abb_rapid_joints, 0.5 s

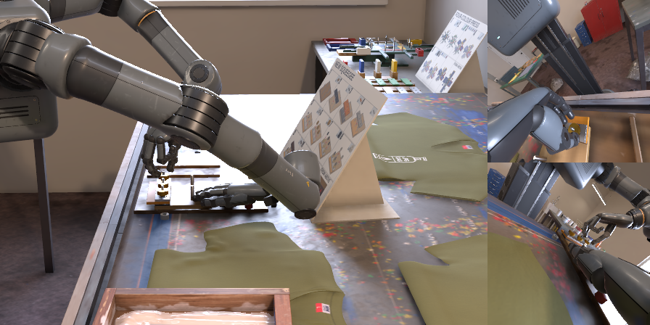R joints 60 45 -96 60 -29 74 53, 480 -103 -23, -17 26 -95, -54 78 32, 28, tips 58 103 74, 33 143 96, 6 153 101, -22 144 97. L joints 88 51 -110 96 -45 68 59, 378 68 68, -1 0 -100, 94 34 -1, 25, tips 17 -26 124, 25 -68 125, 6 -68 124, -13 -40 67. Torso joints 695. Base. Camera -85 -1615 657, 35 88 -32, 93 -37 0
T_ROB_R: MoveAbsJ [60.1,45.5,-95.6,60.3,-28.8,73.7,53.2], vmax, fine, tool0;
T_ROB_R: g_MoveTo 28.2;
T_ROB_R: Set_thumb [58.1,103.3,73.7];
T_ROB_R: Set_index [33.3,142.9,96.2];
T_ROB_R: Set_middle [5.6,153.1,101.2];
T_ROB_R: Set_ring [-21.9,144.4,97.1];
T_ROB_L: MoveAbsJ [87.8,50.8,-110.1,96.4,-45.2,68.0,59.5], vmax, fine, tool0;
T_ROB_L: g_MoveTo 25.3;
T_ROB_L: Set_thumb [17.1,-26.0,123.7];
T_ROB_L: Set_index [25.4,-67.5,124.7];
T_ROB_L: Set_middle [5.6,-68.0,124.4];
T_ROB_L: Set_ring [-13.1,-40.0,66.7];
Set_torso [695.1];
Set_base [0.0,0.0,0.0];

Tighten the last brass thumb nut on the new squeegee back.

T_ROB_R: MoveAbsJ [60.3,45.6,-95.7,60.5,-28.9,73.6,53.4], vmax, fine, tool0;
T_ROB_R: g_MoveTo 27.5;
T_ROB_R: Set_thumb [58.7,103.1,73.7];
T_ROB_R: Set_index [33.2,143.0,96.0];
T_ROB_R: Set_middle [5.6,151.5,103.2];
T_ROB_R: Set_ring [-22.0,143.7,96.7];
T_ROB_L: MoveAbsJ [87.4,50.8,-110.7,95.9,-44.5,66.8,58.9], vmax, fine, tool0;
T_ROB_L: g_MoveTo 15.9;
T_ROB_L: Set_thumb [17.1,-31.2,123.7];
T_ROB_L: Set_index [25.4,-62.5,124.7];
T_ROB_L: Set_middle [5.6,-63.0,124.4];
T_ROB_L: Set_ring [-13.3,-40.0,66.0];
Set_torso [693.6];
